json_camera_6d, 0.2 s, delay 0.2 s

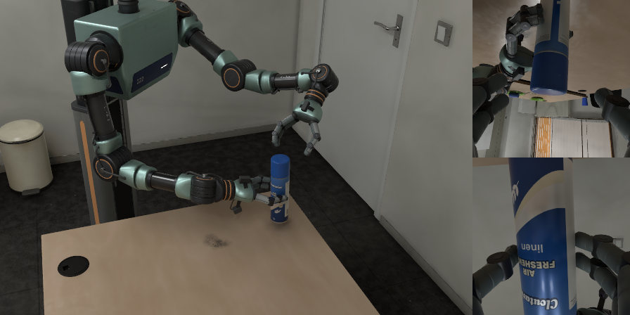R 126 100 1590, 94 3 35, -29 -49 82, 50, tips 0 -38 145, 12 29 147, -12 28 147. L 165 -36 1561, -44 87 -21, 82 30 -49, 88, tips 0 53 146, 12 -52 147, -12 -52 147. Camera 1748, 1 -86 -51
{"right": {"position": [0.126, 0.100, 1.590], "rotation": [-0.198, 0.871, 0.450, -0.290, -0.491, 0.822], "gripper": 0.050, "thumb": [0.000, -0.038, 0.145], "index": [0.012, 0.029, 0.147], "middle": [-0.012, 0.028, 0.147]}, "left": {"position": [0.165, -0.036, 1.561], "rotation": [0.363, 0.391, 0.846, 0.819, 0.299, -0.489], "gripper": 0.088, "thumb": [0.000, 0.053, 0.146], "index": [0.012, -0.052, 0.147], "middle": [-0.012, -0.052, 0.147]}}

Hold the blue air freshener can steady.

{"right": {"position": [0.126, 0.101, 1.589], "rotation": [-0.198, 0.870, 0.451, -0.290, -0.491, 0.821], "gripper": 0.035, "thumb": [0.000, -0.004, 0.134], "index": [0.012, 0.003, 0.138], "middle": [-0.012, 0.002, 0.138]}, "left": {"position": [0.165, -0.036, 1.561], "rotation": [0.363, 0.390, 0.846, 0.819, 0.299, -0.489], "gripper": 0.088, "thumb": [0.000, 0.054, 0.146], "index": [0.012, -0.052, 0.147], "middle": [-0.012, -0.052, 0.147]}}
